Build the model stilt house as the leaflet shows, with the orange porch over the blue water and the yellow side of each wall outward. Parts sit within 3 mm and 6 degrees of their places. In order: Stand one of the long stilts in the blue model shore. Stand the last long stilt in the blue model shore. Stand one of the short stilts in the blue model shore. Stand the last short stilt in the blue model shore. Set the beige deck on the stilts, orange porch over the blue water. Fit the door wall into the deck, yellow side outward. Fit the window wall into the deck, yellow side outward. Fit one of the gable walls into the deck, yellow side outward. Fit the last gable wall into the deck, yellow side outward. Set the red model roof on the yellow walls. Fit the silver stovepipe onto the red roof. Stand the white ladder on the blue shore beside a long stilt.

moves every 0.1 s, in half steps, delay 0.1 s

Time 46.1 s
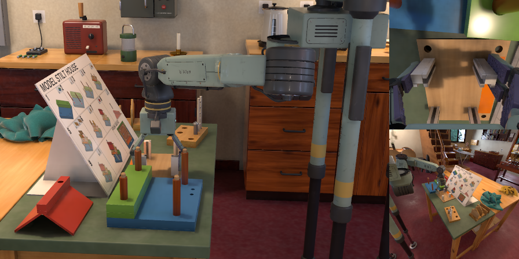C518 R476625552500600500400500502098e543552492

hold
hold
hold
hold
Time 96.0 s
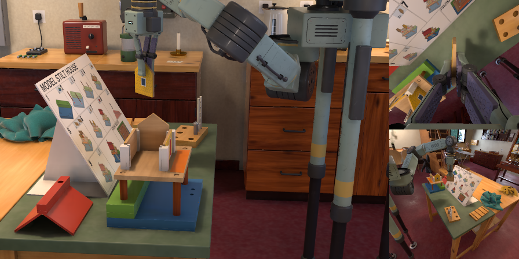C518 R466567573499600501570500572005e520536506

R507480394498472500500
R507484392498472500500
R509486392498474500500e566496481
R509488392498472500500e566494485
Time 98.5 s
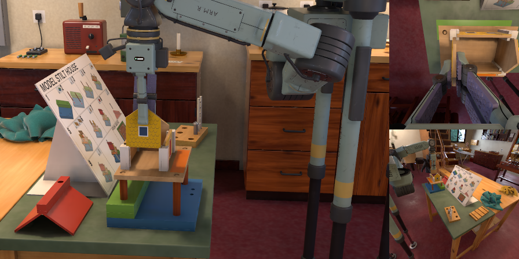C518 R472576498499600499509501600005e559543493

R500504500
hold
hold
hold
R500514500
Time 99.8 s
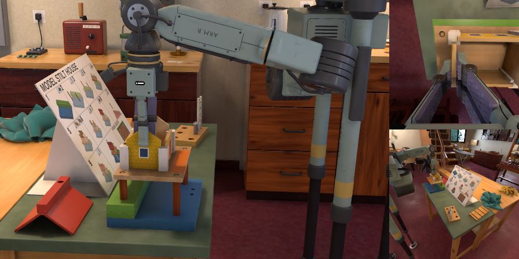C518 R472588498499600499509501600005e560549491

hold
hold
R500502500500500500512
hold
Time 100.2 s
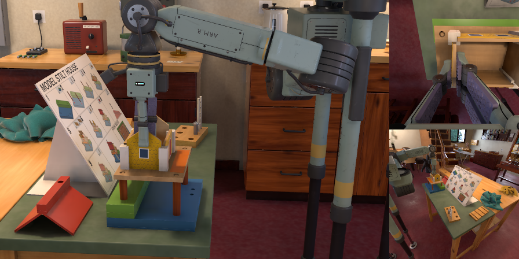C518 R472588498499600499509501600005e560549491

hold
hold
hold
hold
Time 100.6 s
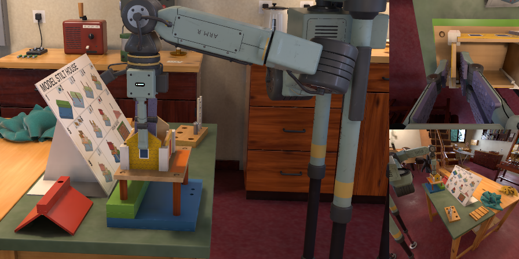C518 R472588498499600499509501600018e560549491

R500486500
R500462500
R492444499500492500513
R476440499500478500500
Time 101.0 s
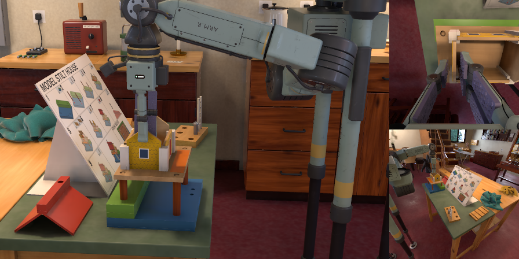C518 R472583498499600499508501600018e560547491

R454460497500458500526
R436498497500440498500
R428528496500432498517
R424540496500428500500
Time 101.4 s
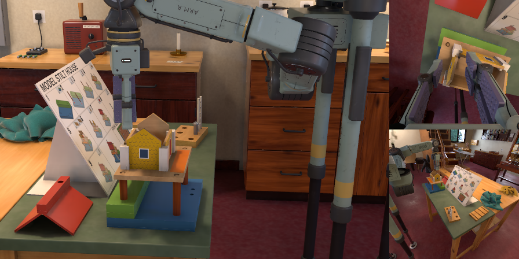C518 R462577497500600500474500596042e550540494

R422548498500426502500
R424552498500428502500
R426556496500428500500
R424560496498426500500
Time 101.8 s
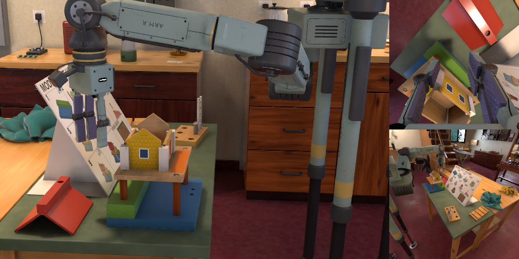C518 R445588497501600500427500568046e536541497

R426564496498428502500
R428570496500432502500
R438566497500442502500
R458556498500460502500
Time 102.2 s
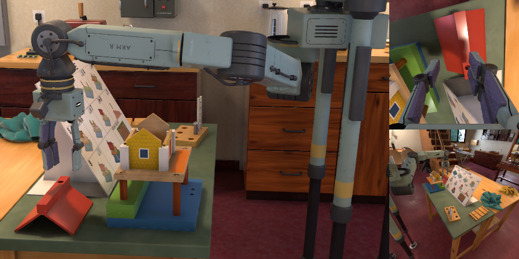C518 R430601496501600501403501524046e521547501

R476538499498478502500
hold
R498504500500498502500
hold
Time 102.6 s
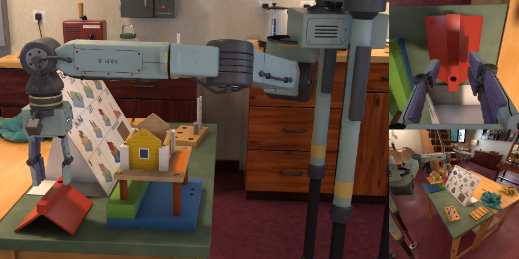C518 R425608496500600500400500509046e515551503

R500502498500500500500
hold
R500500500
R502508500
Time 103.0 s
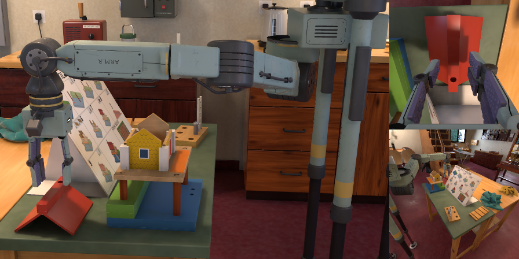C518 R425608496500600500400500509046e515551503

R502526500
R502536500498500500483
R500534500
R500524502500500500500
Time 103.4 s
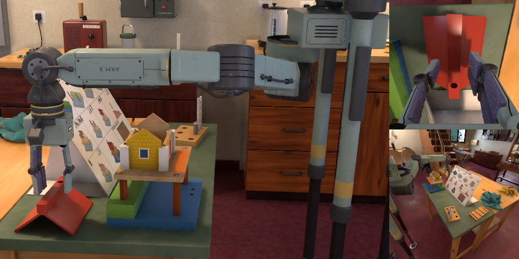C518 R425613496500600500400500509046e515553502

hold
hold
hold
R500500500500500500473
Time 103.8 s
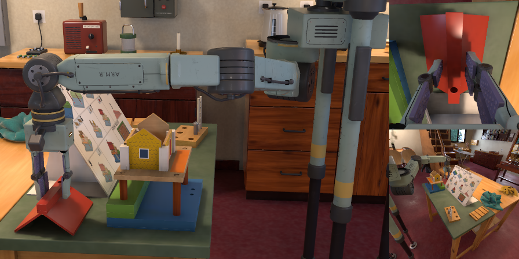C518 R425615496500600500400500509032e515554502

hold
hold
hold
hold
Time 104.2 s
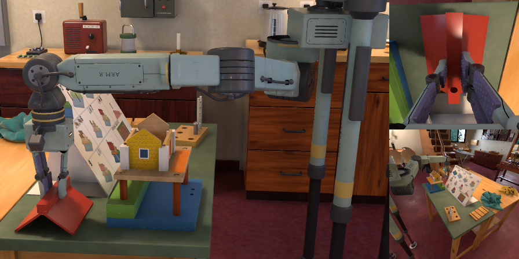C518 R425615496500600500400500509020e515554502

hold
hold
hold
hold
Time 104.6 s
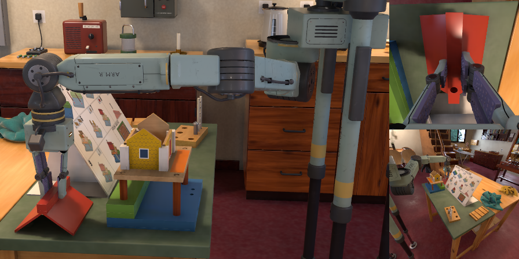C518 R425615496500600500400500509019e515554502

hold
R500474500
R502446498
R506416497
R513404495
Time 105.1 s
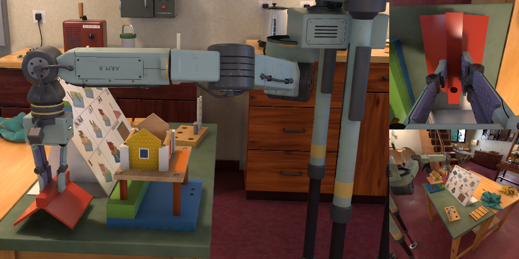C518 R425610496500600500400500509019e516551502

R521396494
R531396491
R541400490
R547404489500502500500
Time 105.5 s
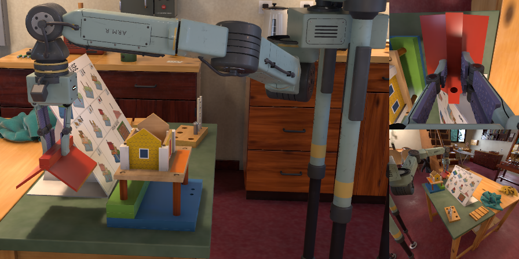C518 R430589494500600500400500509019e519541504

R555410494500510498500
R561416496500520498500
R562428501500542498500e545478491
R556444504502562498500e536506482
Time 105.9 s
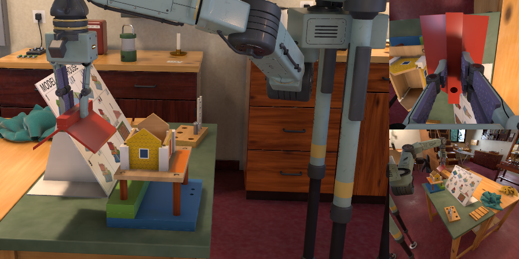C518 R441569493500600499401500517019e528532504

R548462505502572498500e530514481
R540474506500574498500
R535478510500576500500
R531482513500574500500
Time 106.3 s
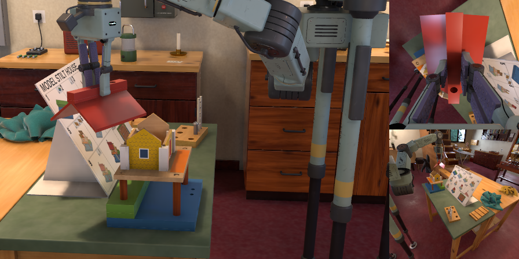C518 R452559494500600500422500562019e536532501

R529486513500572498500
R527490515500572498500
R527492515500574498500
R525492515502574500500
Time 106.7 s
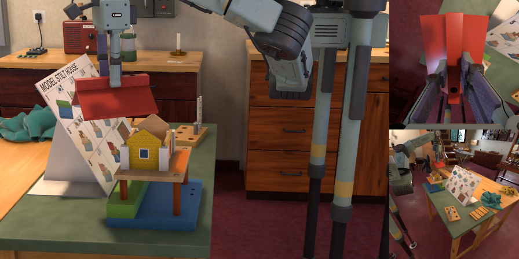C518 R459556497500600499466501594019e540533499

R522494516502572500500e517504494
R522498516500574498500e520498498
R520500518500574498500e518500498
R520502518500574500500e519502496
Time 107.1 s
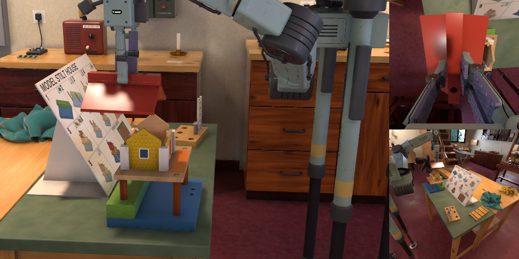C518 R464555500500600499521501598019e544535497

R520504518500572500500e519506494
R520506518500572500500e517506494
R518510518500572498500e517506496
R516514520500572498500e517504496
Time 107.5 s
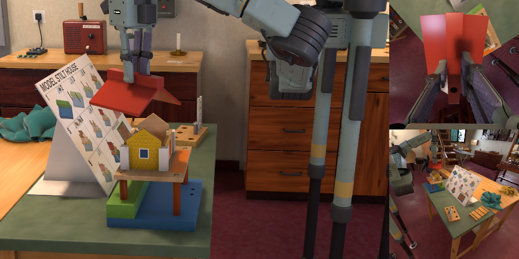C518 R468556505499600499569501572019e548536496

R516518520502574500500e521502496
R516524522502574500500e525502497
R516538520500570500500e526504497
R514550520500564500500e527512493
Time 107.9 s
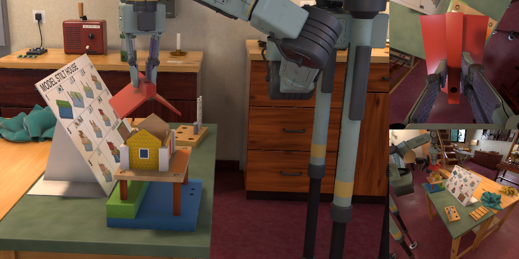C518 R472560509500600500597501525019e553536495

R509554513502544500500e519520490
R505548507502522500500
R502528502
R500510500500502500500
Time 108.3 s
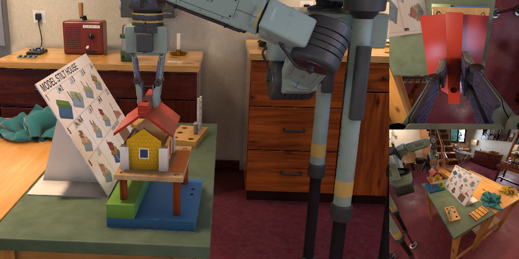C518 R474571512499600500600501492019e557540494

hold
hold
R500500500
R500504498
R500510498
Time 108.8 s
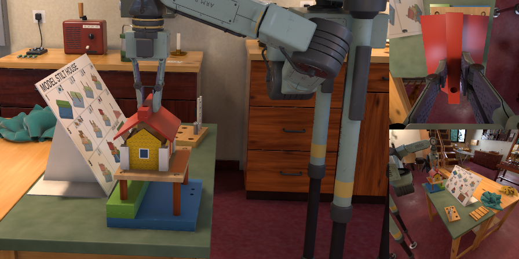C518 R474572512499600500600501491019e557541493

R498510498
R500510500
R500510500
R500510500
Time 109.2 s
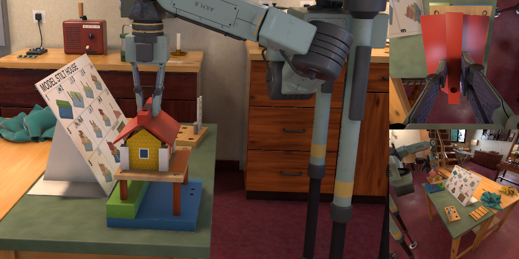C518 R474575512499600500600501491019e558542493

R500510500
R500508500
R500508500
R500506500
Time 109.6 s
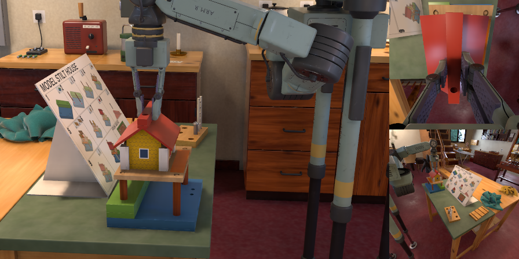C518 R474577512499600500600501491019e558543492

R500504500
hold
hold
R500502500500500500514
hold
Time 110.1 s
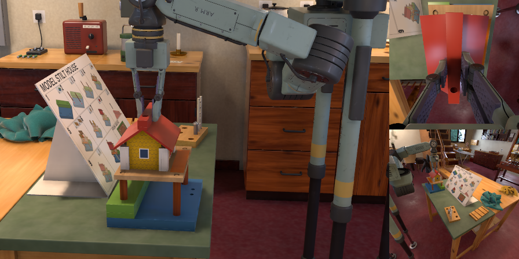C518 R474577512499600500600501491020e558544492

hold
hold
hold
hold
R500486500
